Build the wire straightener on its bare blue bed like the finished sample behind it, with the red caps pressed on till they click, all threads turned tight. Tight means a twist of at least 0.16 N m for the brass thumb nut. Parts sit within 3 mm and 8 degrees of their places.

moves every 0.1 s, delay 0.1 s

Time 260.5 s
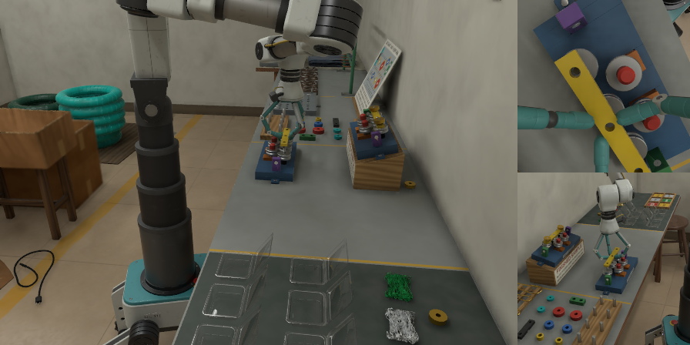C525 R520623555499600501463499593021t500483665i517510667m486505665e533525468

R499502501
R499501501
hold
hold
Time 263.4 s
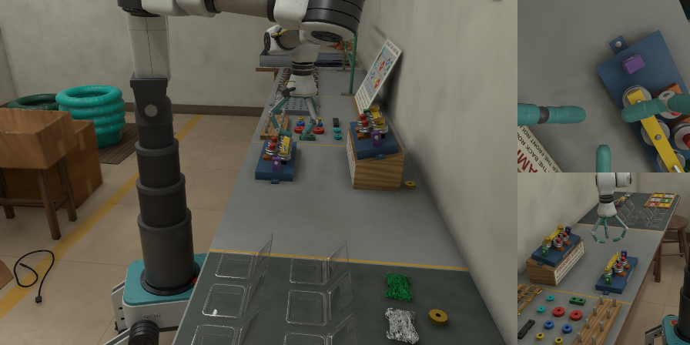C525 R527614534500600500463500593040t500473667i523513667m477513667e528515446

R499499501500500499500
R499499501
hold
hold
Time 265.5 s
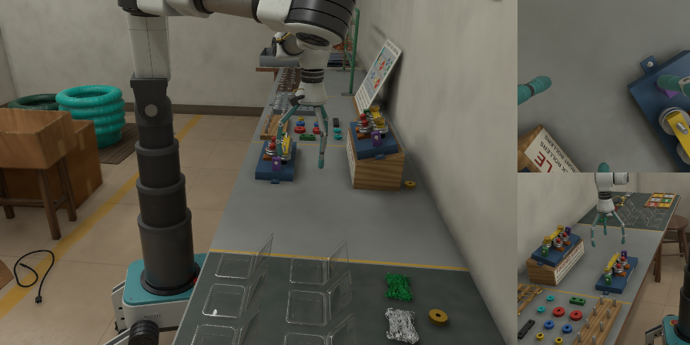C525 R533616513500600500470500595131t500428700i564537700m438535700e516514425

R520505437499510500500t500511500i490495500m510494500e464493455
R520505437499510500500t500511500i490494500m510494500
R520506436500510500500t500511500i490494500m510494500
R521506436500511499500t500511500i490494500m510494500
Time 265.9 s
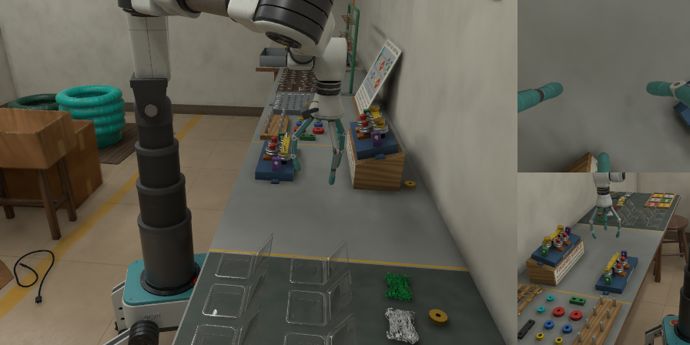C525 R540618491500600500481500598100t500444700i550529700m452528700e504513411

R520505436500512499500t500511500i490494500m510494500
R520505436499512500500t500512500i490494500m510494500
R520505436499512500500t500512500i490494500m511494500e473496480
R521505436499512500500t500512500i490494500m511494500
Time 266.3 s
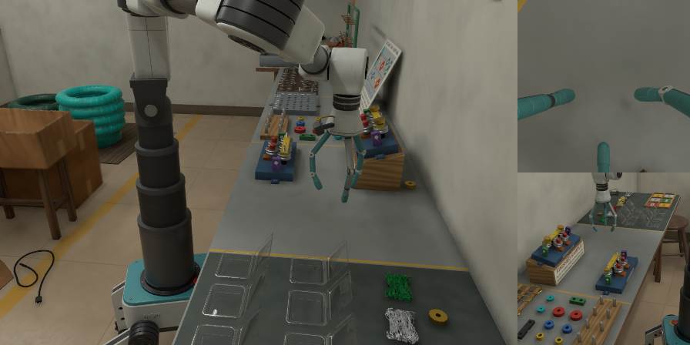C525 R547620469500600500494500600070t500460700i537522700m465520700e492512402

R521505436499512499500t500513500i489494500m511494500
R520505436499512500500t500506500i490494500m505497500
R520505437500511500500t500504500i495497500m504498500
R521505436500511500500t500503499i498499499m503499499
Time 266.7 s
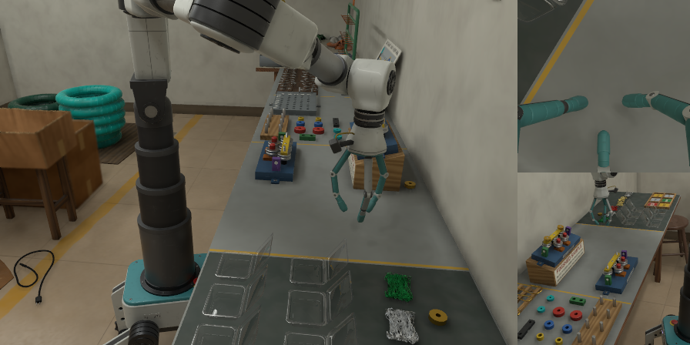C525 R554623447500600500508500600042t500473700i524514700m476514700e485512398

R520505436500511499500t500508498i494496498m509495498
R520505436499511499500t500501500i499499500m501500500e494499497
R520505436499511499500t500498501i500500501m498501501e500498500
R521505436499510500500
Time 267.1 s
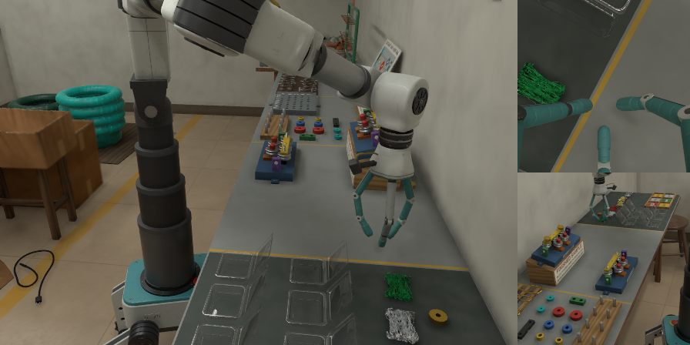C525 R560625425500600501521499598033t500477699i521512699m481511699e482512396

R521505436499509500500
R521504437499508500500
R519505439499508499500
R518506443499507499500
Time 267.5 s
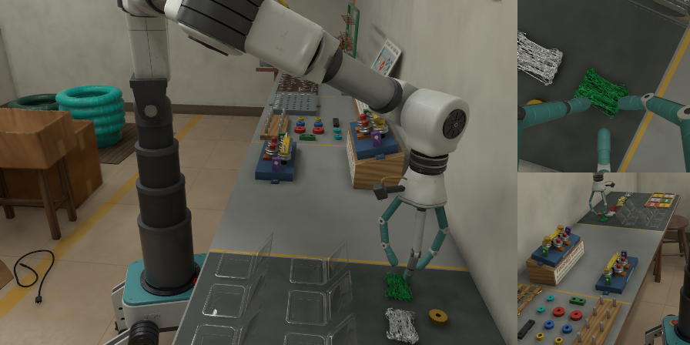C525 R567627403499600500531500595037t500475700i522513700m479513700e485513398

R514509453
R510510467499503500500
R505509481
hold
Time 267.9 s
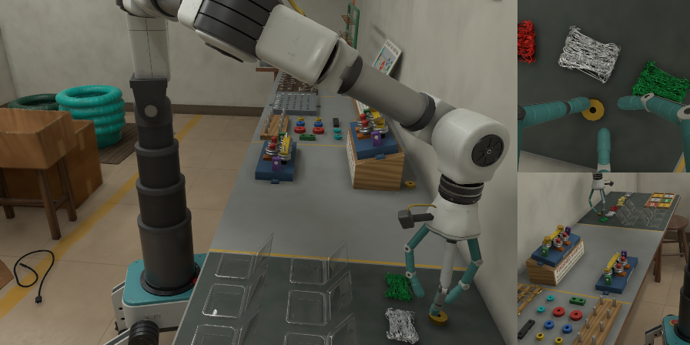C525 R572631387499600500536500593037t500475700i522513700m479513700e490516401

hold
R499498501500500499500
hold
hold
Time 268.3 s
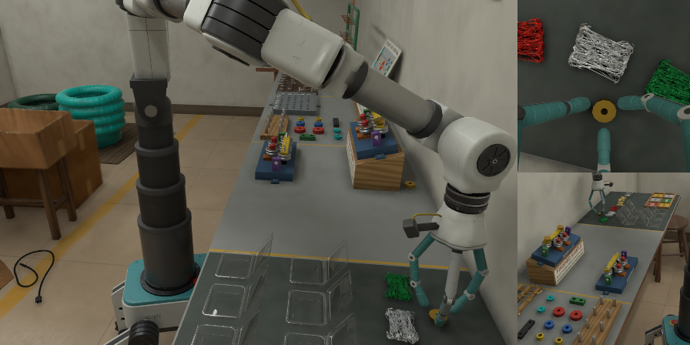C525 R572632386500600500537500593037t500475700i522513700m479513700e491516402

R499505502e509503506
R499512502
R499512502
hold
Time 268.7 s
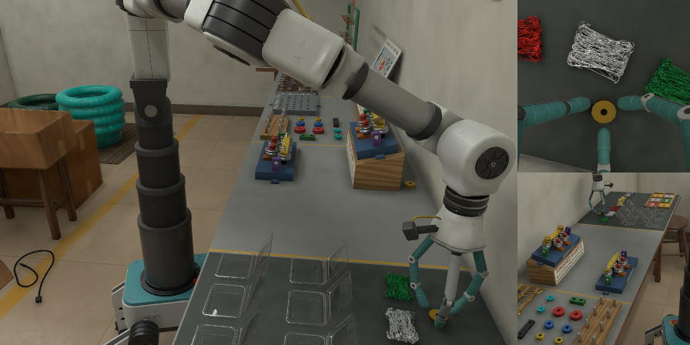C525 R573634386500600500537500593037t500475700i522513700m479513700e492517403

hold
hold
hold
hold
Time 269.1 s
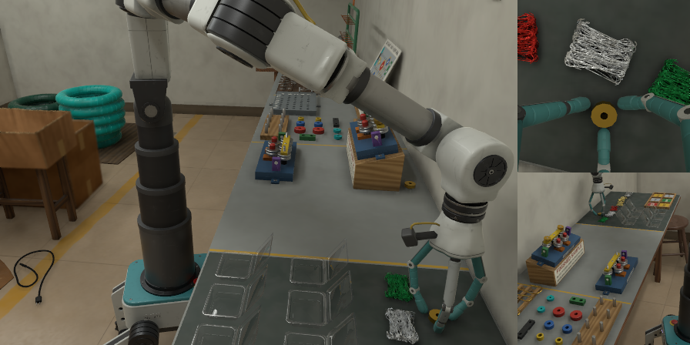C525 R573636386500600500537500593037t500475700i522513700m479513700e492517403

hold
R498497502
hold
hold
R498497501
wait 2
R498498501t500505500i495497500m504497500
hold
Rt500506500i495497500m505497500
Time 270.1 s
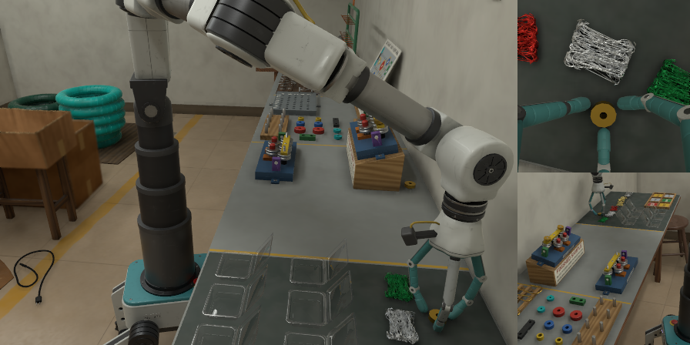C525 R572635386500600500537500593031t500478700i519511700m481511700e492517403

Rt500506500i495497500m505498500
Rt500501500i495497500m501500500
Rt500507498i491495497m509494497
Rt500514494i482490492m518489492
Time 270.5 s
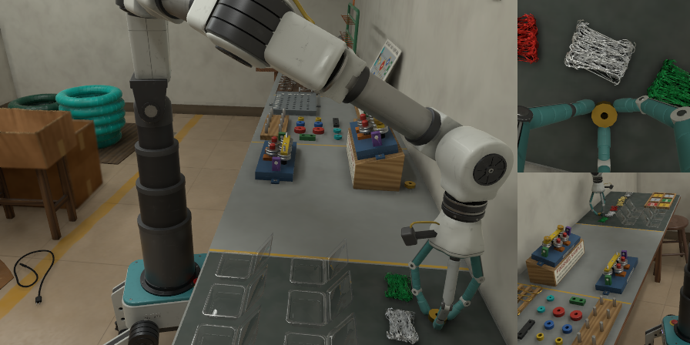C525 R572635386500600500537500593026t500481700i516509700m483510700e492517403

hold
Ri483489493
Ri482489493m518491494
Rt500513496m518491493
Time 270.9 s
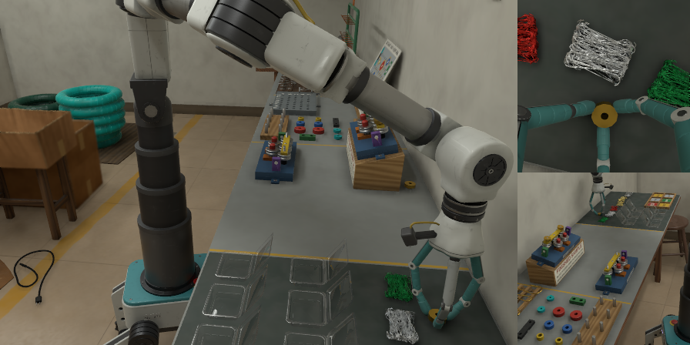C525 R572635386500600500537500593023t500483698i516509700m484509699e492517403

Ri481488492m518490493
Rt500514496m519490493
Ri480488492
R498496501i479487491m520489492
R498490503t500515496
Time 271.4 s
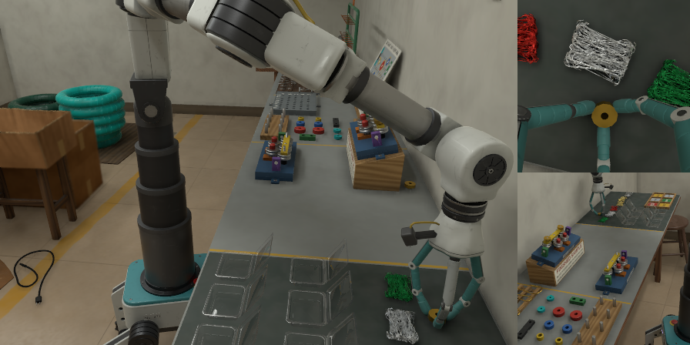C525 R572635386500600500537500593023t500483699i516509699m484509699e492517403

R497482506500499500500i478487491m521489492
R494477514500497500500t500516495
R491476525500493500500i477486490m522489491
R487478539500488500500
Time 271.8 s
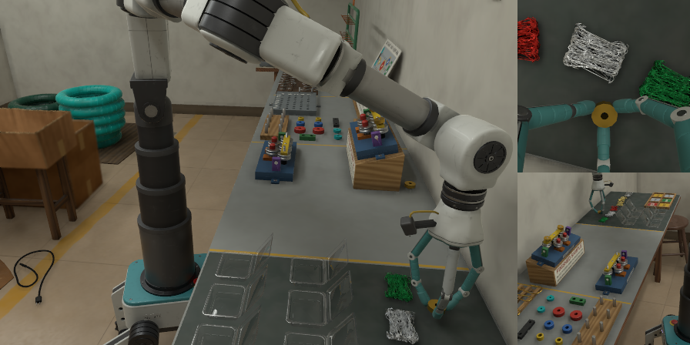C525 R571630390500600500534500594023t500483699i516509699m484509699e488514400

R484482550500483500500t500517495i476486490m523488491
R481486559500478500500t500518494i475485489m524487490e489492493
R479490564500474500500
R478491566500471500500
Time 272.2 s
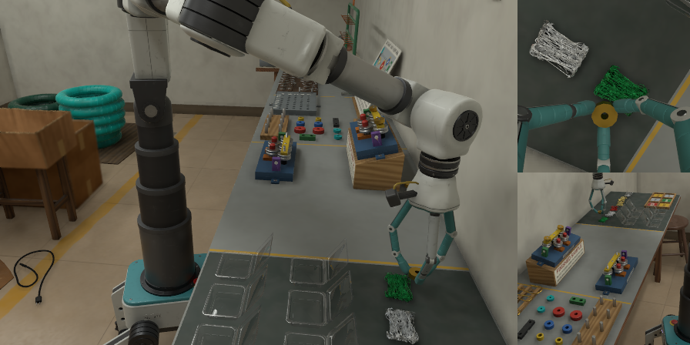C525 R566625408500600499511500599022t500483699i516509699m485509699e483511397

R478492567500469501500
R478492567500467501500
R479492567500466501500
R479492567500464500500
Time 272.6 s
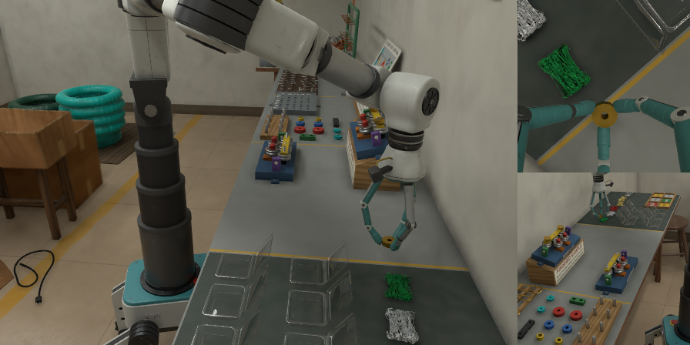C525 R560623430500600499474501597022t500483699i516509699m485509699e483511397

R479492567500462500500e513497507
R478493567501460500500
R479492567501460501500
R479492567500459501500
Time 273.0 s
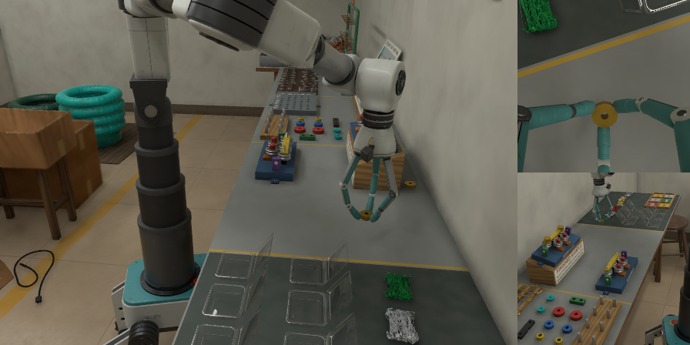C525 R554620453500600499434501575022t500483699i516509699m485509699e488511400

R479492566500458501500
R478493566500458501500
R479493566501457501500t500517494m524488490e530499524
R478492567501457501500e533498529
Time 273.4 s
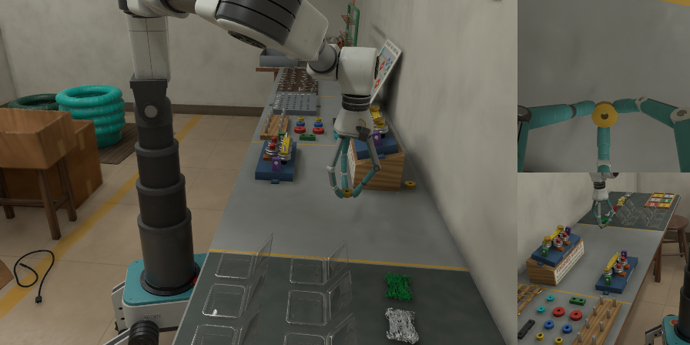C525 R548618475500600499406500535022t500483699i516509699m485509699e498511407

R478492567501457500500e534496532
R478492567500458500500
R479493566500458500500
R479493566500459501500
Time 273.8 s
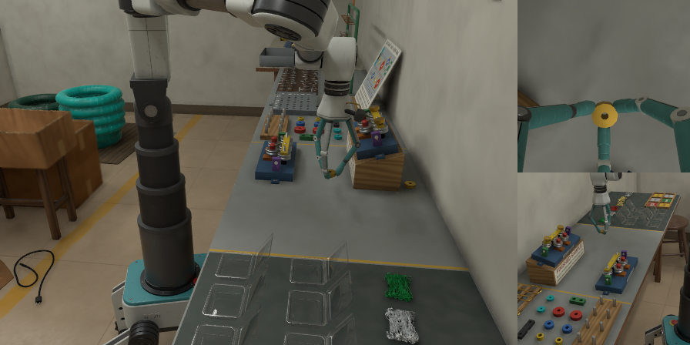C525 R541616498500600499401500486022t500483699i516509699m485509699e511510419

R479493566501460501500
R478492566501461501500e532496551
R478492566501462500500e530496555
R478492566500463500500e528495557
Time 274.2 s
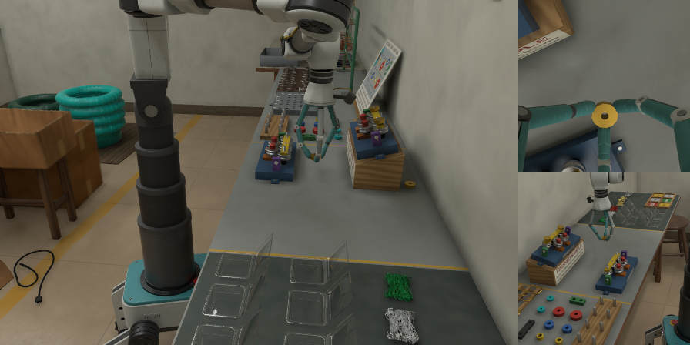C525 R535614520499600499418499443022t500483699i516509699m485509699e523509436

R479493567500465500500e525496560
R479493566501467501500
R479493566501468501500
R479492566501471500500
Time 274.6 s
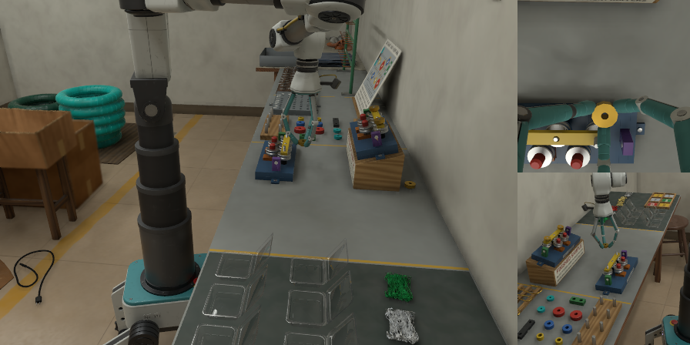C525 R529612542499600499447499415022t500483699i516509699m485509699e532508457

R479493566500473500500
R480495563500477500500i474485488m524488491
R481498557500481500500
R486502542501487500500
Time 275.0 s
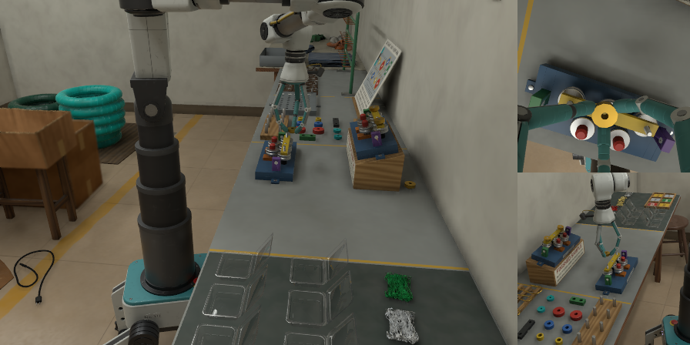C525 R523611564499600498473498404022t500483699i516509699m485509699e535508479

R490505528501493500500
R495505513501497500500
hold
hold
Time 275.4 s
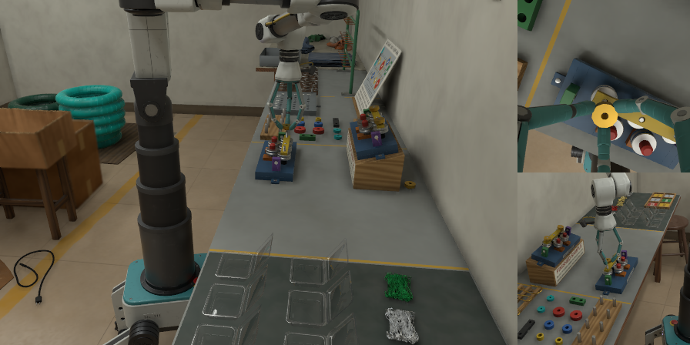C525 R521612571499600499480499402022t500483699i516509699m485509699e535510486

hold
hold
hold
Rt500516495m525489490
R500500500
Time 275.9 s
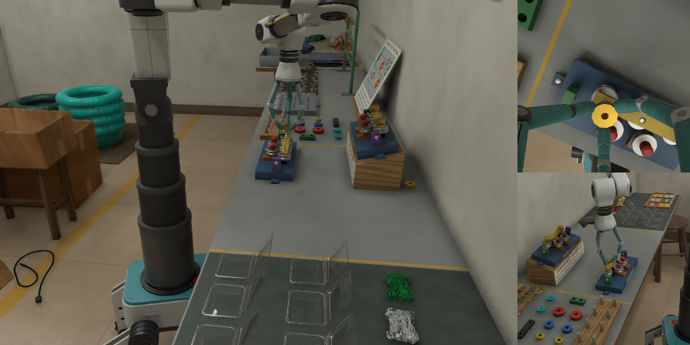C525 R521612571499600499480499402022t500483699i516509699m485509699e535510485

hold
hold
R499499501
hold
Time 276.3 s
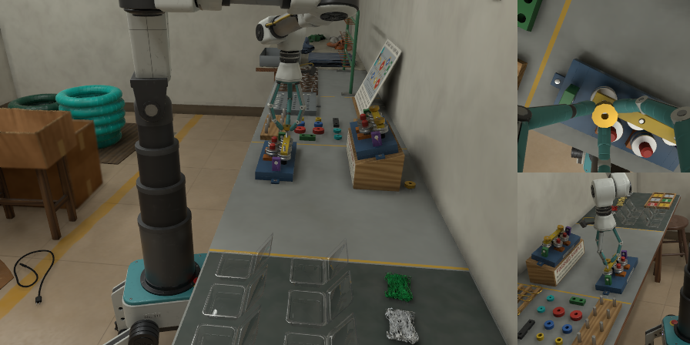C525 R521613571499600499480499402022t500483699i516509699m485510699e535510485

hold
R499500501499500500500
R499502501
R499503501
R498504501
R499505501e500501501
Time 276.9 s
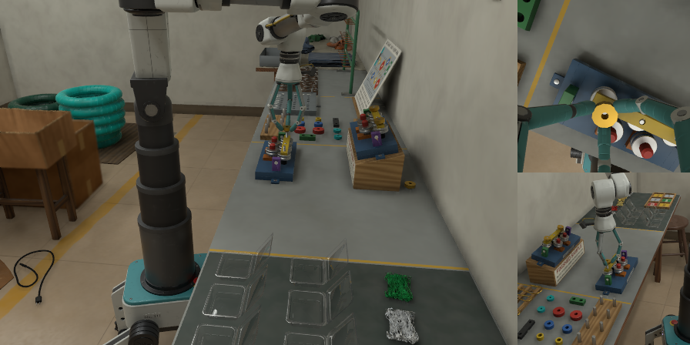C525 R521614571499600498480498402022t500483699i516509699m485510699e535511486

R499507501e500501502
R499509501i473486487m524488490
R499510501
R498507501
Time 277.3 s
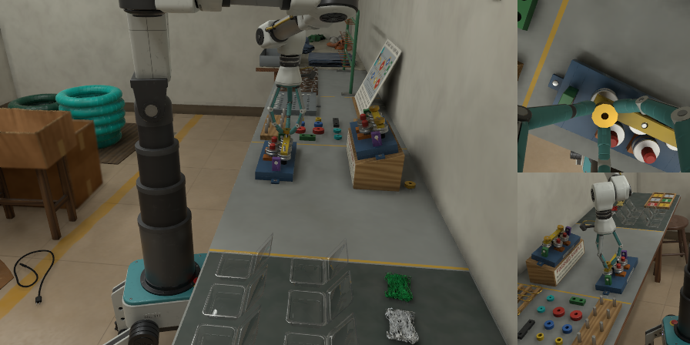C525 R521617571499600498480498402022t500483699i515510699m485509699e535512487

hold
R498501500
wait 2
R499501500500523499500t501519494i469482486m528487488
R499501500500546499500i469482485m529486488
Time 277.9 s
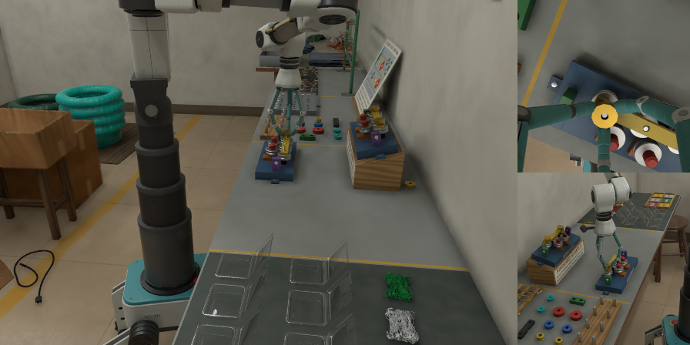C525 R521617571499600499479499402022t500483699i515510699m485509699e535512487

R499501500500565499500
R499501500500571499500t501520493i468483485
R499501500500572499500e499514494
R499501499500572499500
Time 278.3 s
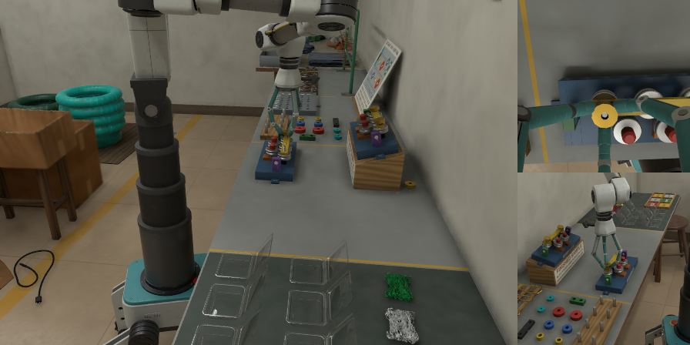C525 R521617571500600499421499439022t500483699i516509699m485510699e535517485

R499501499500572499500
R499501499500573499500
R499501499499573499500
R499501499500573500500e497517495
